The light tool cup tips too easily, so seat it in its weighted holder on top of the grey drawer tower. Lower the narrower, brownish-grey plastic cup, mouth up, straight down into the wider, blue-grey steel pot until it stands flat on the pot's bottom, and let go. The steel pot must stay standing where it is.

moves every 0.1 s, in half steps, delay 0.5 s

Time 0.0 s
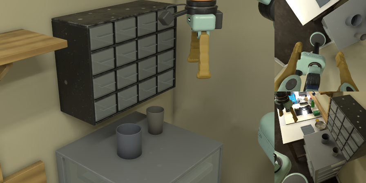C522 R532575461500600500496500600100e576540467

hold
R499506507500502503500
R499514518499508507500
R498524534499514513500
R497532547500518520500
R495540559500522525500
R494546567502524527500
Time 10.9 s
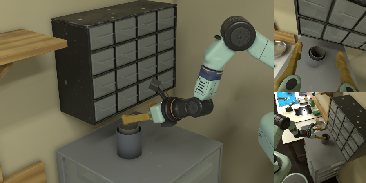C522 R497624510432537564568500573100e557555472

hold
hold
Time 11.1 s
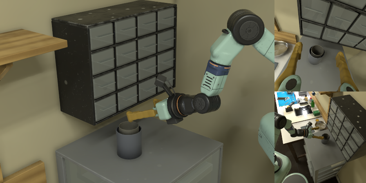C522 R500621507432537564568500573100e560552470

hold
hold
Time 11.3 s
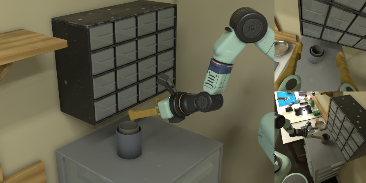C522 R501620507433537564569500573100e560551470

hold
hold
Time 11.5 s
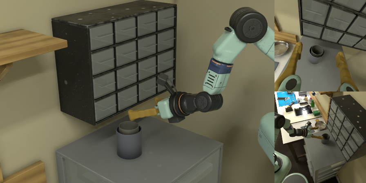C522 R501620507433537564569500573100e560551470

hold
hold
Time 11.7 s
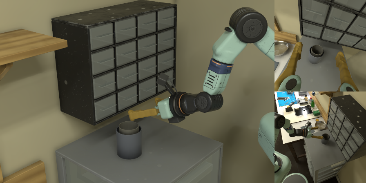C522 R501620507433537564569500573100e560551470

hold
hold
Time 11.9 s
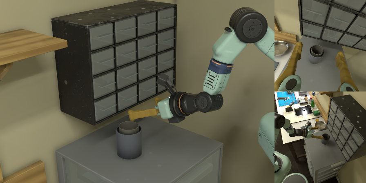C522 R501620507433537564569500573100e560551470

hold
hold
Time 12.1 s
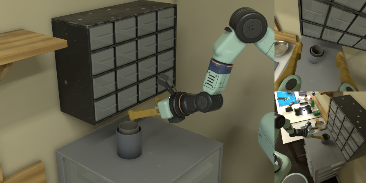C522 R501620507433537564569500573100e560551470

done
